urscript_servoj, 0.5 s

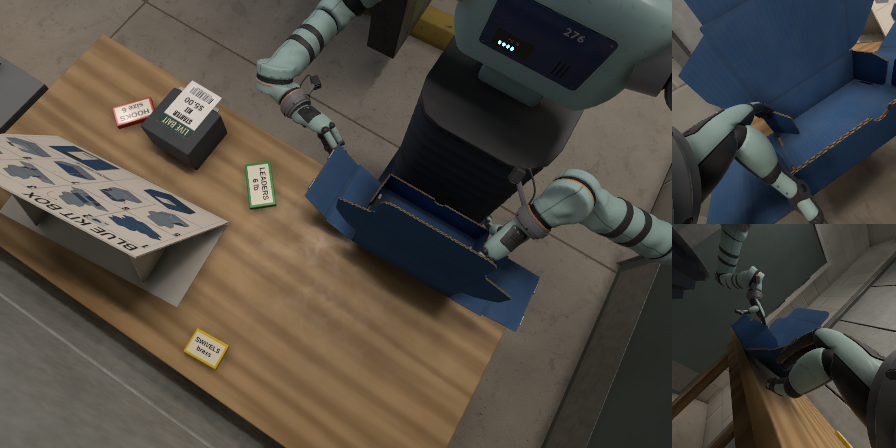R joints -9 32 9 111 138 -83 -56, 333 -229 902, 26 68 -68, 23 64 73, 24, tips 12 21 105, 18 58 105, 3 57 105. L joints 26 49 -47 141 40 -90 108, 362 95 911, 8 -38 -92, -100 1 -9, 81, tips 13 31 89, 17 -111 89, 3 -111 91. Torso joints 272. Base. Camera 699 -34 1732, -27 -13 -95, -54 84 4
servoj([-0.1637, 0.5537, 0.1609, 1.9317, 2.4118, -1.4543, -0.9713]) # right
rq_move(181) # right
set_thumb([0.012, 0.021, 0.105]) # right
set_index([0.018, 0.058, 0.105]) # right
set_middle([0.003, 0.057, 0.105]) # right
servoj([0.4543, 0.8519, -0.8273, 2.4569, 0.6978, -1.5682, 1.8917]) # left
rq_move(0) # left
set_thumb([0.013, 0.031, 0.089]) # left
set_index([0.017, -0.111, 0.089]) # left
set_middle([0.003, -0.111, 0.091]) # left
set_torso([0.272])
set_base([0.000, 0.000, 0.0000])

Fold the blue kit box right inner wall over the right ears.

servoj([0.1167, 0.6891, -0.0143, 1.9662, 2.4075, -1.4615, -0.7538]) # right
rq_move(178) # right
set_middle([0.003, 0.059, 0.105]) # right
servoj([0.4627, 0.8527, -0.8292, 2.4334, 0.7300, -1.5612, 1.8848]) # left
set_thumb([0.012, 0.030, 0.089]) # left
set_index([0.012, -0.102, 0.095]) # left
set_middle([0.005, -0.111, 0.090]) # left
set_base([0.000, 0.000, -0.0002])
